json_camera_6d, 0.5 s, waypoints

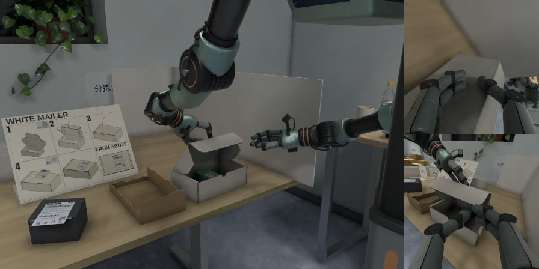R 182 26 1082, -89 11 44, 36 -43 83, 6, tips 0 -12 145, 12 10 146, -12 13 146. L 10 17 1123, 61 42 67, 77 -52 -37, 21, tips 0 20 146, 12 -18 146, -12 -18 146. Base. Camera 495, -1 -96 -27
{"right": {"position": [0.182, 0.026, 1.082], "rotation": [-0.276, -0.897, -0.345, 0.355, -0.428, 0.831], "gripper": 0.006, "thumb": [0.000, -0.012, 0.145], "index": [0.012, 0.010, 0.146], "middle": [-0.012, 0.013, 0.146]}, "left": {"position": [0.010, 0.017, 1.123], "rotation": [-0.193, -0.738, 0.646, 0.767, -0.524, -0.371], "gripper": 0.021, "thumb": [0.000, 0.020, 0.146], "index": [0.012, -0.018, 0.146], "middle": [-0.012, -0.018, 0.146]}, "base": [0.000, 0.000, 0.000]}

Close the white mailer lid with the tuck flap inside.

{"right": {"position": [0.127, 0.007, 1.056], "rotation": [-0.298, -0.636, -0.712, -0.040, -0.737, 0.675], "gripper": 0.000, "thumb": [0.000, -0.006, 0.145], "index": [0.012, 0.004, 0.147], "middle": [-0.012, 0.005, 0.146]}, "left": {"position": [0.010, 0.017, 1.123], "rotation": [-0.193, -0.738, 0.646, 0.766, -0.525, -0.370], "gripper": 0.021, "thumb": [0.000, 0.020, 0.146], "index": [0.012, -0.018, 0.146], "middle": [-0.012, -0.018, 0.147]}, "base": [0.000, 0.000, 0.000]}
